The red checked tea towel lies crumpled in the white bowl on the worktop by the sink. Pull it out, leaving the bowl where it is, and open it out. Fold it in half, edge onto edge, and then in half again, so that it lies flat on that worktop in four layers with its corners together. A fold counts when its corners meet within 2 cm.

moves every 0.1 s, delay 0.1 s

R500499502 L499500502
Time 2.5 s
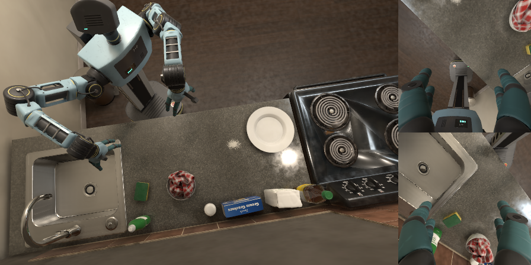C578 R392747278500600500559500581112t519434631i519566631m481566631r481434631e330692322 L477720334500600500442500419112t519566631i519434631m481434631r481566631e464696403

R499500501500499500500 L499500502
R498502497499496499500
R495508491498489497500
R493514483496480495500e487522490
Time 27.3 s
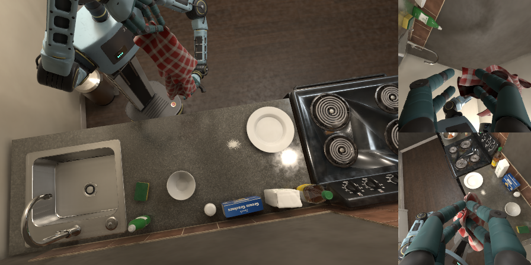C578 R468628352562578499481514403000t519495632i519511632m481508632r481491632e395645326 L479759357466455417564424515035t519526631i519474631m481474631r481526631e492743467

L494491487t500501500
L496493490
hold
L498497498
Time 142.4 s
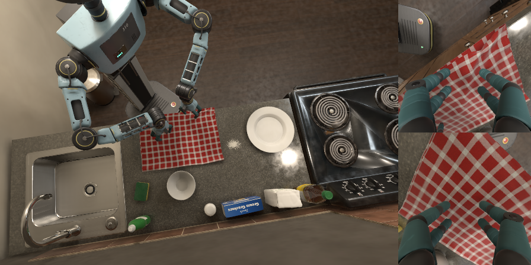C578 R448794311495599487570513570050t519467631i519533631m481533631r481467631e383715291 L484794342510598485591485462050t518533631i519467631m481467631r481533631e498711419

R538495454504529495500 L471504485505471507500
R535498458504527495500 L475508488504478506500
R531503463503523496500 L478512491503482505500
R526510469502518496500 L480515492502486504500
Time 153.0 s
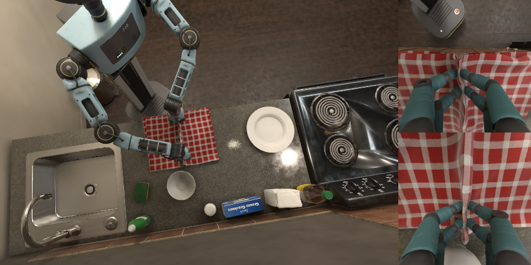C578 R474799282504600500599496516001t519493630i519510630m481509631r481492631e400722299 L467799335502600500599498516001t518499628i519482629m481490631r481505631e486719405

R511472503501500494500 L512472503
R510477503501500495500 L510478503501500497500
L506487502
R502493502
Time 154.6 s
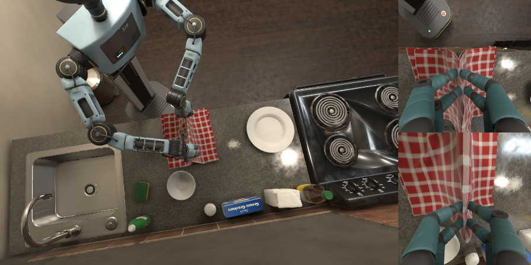C578 R488778284525597503596475515001t519493629i519510630m481509631r481492631e399716296 L480778337514599501598486515001t518499628i519482629m481490631r481505631e492707409

R525470504502500489500 L524472504501500493500
R526471503502500489500 L525472503501500493500
R527472503502500488500 L527473503501500494500
R527473501501500487500 L529473502501500494500
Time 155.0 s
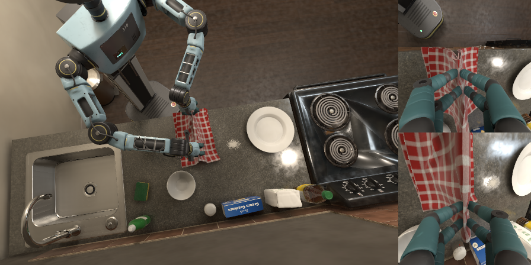C578 R497768285537593505592463514001t519493629i519510630m481509631r481492631e401714297 L489769338522598502596478515000t518499628i519482629m481490631r481505631e494701410

R528474501501500487500 L530473502501500494500
R528474501502500487500 L529473501501500493500
R529473501502500487500 L529473501501500493500
R527474501502500487500 L528474501501500494500
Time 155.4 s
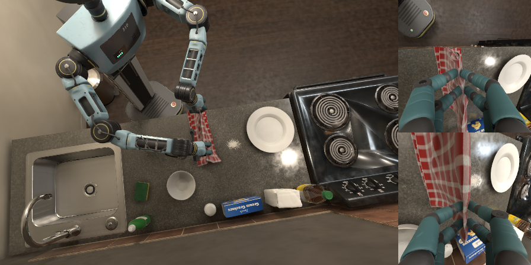C578 R507760285549587507586450514001t519493629i519510630m481509631r481493631e404713298 L499760338528596503595472515000t518499628i519482629m481490631r481505631e495696412

R524477501501501489500 L525478501501500495500
R518482501501501491500 L519483501500500496500
R511489501 L511489501500500497500
R504494501500500497500
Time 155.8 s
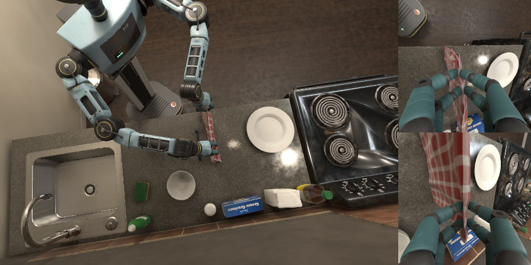C578 R515752285560580509579440512001t519493629i519511630m481510631r481493631e408711301 L507752338533594504593466514000t518499628i519482629m481490631r481505631e495692412

hold
R499499501500500499500
hold
R499499502
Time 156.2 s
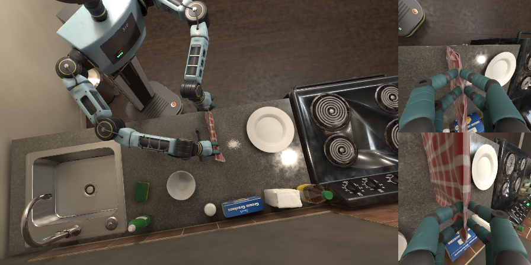C578 R516752284561579509578439512001t519493629i519511630m481510631r481493631e408711301 L508752338534594504593466514000t518499628i519482629m481490631r481505631e494692412

hold
hold
hold
hold
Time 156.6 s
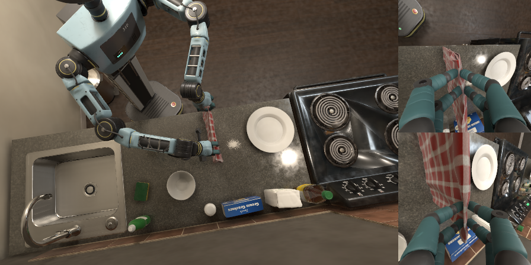C578 R516752285561579509578439512001t519493629i519511630m481510631r481493631e408712301 L508752338534594504593466514000t518499628i519482629m481490631r481505631e494692412

hold
hold
hold
hold
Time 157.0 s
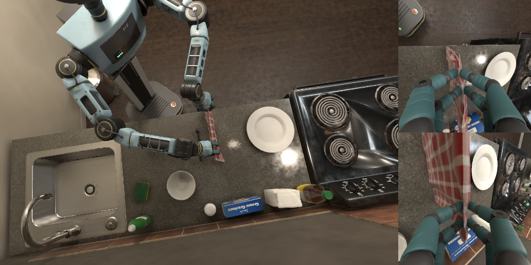C578 R516752285561579509578439512001t519493629i519511630m481510631r481493631e408712301 L508752338534594504593466514000t518499628i519482629m481490631r481505631e494692412

hold
hold
hold
hold
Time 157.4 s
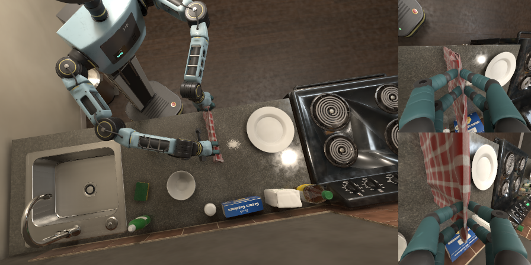C578 R516752285561579509578439512001t519493629i519511630m481510631r481493631e408712301 L508752338534594504593466514000t518499628i519482629m481490631r481505631e494692412

hold
hold
hold
hold
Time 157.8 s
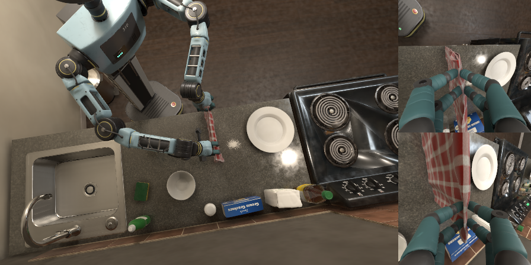C578 R516752285561579509578439512001t519493629i519511630m481510631r481493631e408712301 L508752338534594504593466514000t518499628i519482629m481490631r481505631e494692412

hold
hold
R496502501 L497503502
R494506501500500499500 L494506502
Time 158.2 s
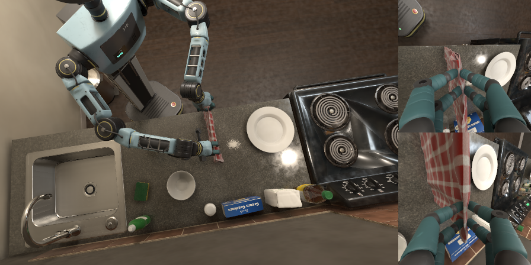C578 R516752285561579509578439512001t519493629i519511630m481510631r481493631e408712301 L508752338534594504593466514000t518499628i519482629m481490631r481505631e494692412

R490511500 L491511501
R488514499500499498500 L488514499
R483516498500499498500 L484516498
R480515497500499498500 L480515498
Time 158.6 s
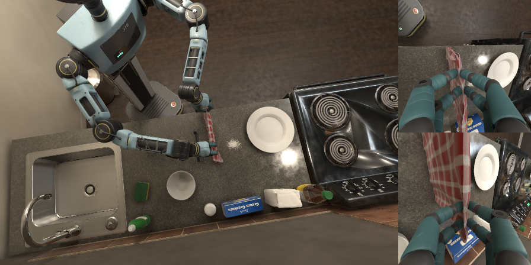C578 R513756284562578509577438512001t519493629i519511630m481510631r481493631e405714299 L505756338534594504593466515000t518499628i519482629m481490631r481505631e494693411

R475513497500500498500e475507489 L476513498
R472511497500500498500e472505488 L473511498500499499500
R470510497500500498500 L471510498
R470510498501500498500 L470509498
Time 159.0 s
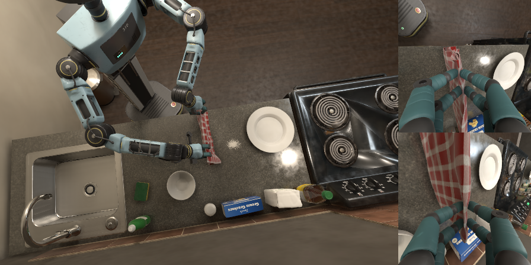C578 R505760283563577509576436513001t519493629i519511630m481510631r481493631e396717295 L497760336535594504592465515000t518499628i519482629m481490631r481505631e492696409

R471511497501500498500 L470511498500500499500
R471513497501500498500 L472513498
R473515498 L473515498
R474516498500500499500 L475516498500500499500
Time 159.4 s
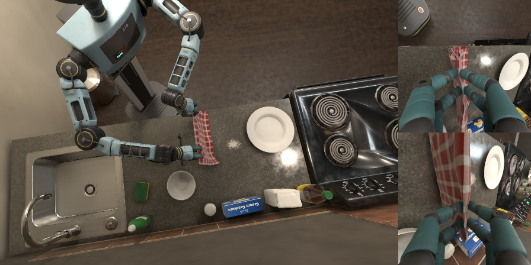C578 R496764281565575509574434512001t519493629i519511630m481510631r481493631e386719292 L488764335536593505592464515000t518499628i519482629m481490631r481505631e489697405

R479514499500500499500 L479515499
R483512499 L484512500500500499500
L491507501
R495503501
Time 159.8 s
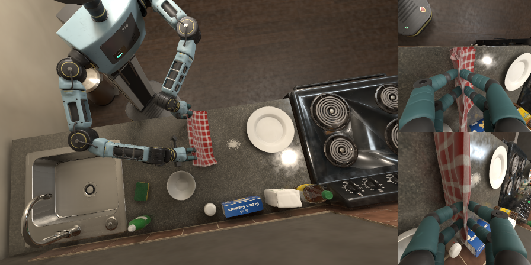C578 R489769280566574509573433512001t519493629i519511630m481510631r481493631e378720291 L481769334537593505592463515000t518499628i519482629m481490631r481505631e486700402

hold
hold
L499499502
hold
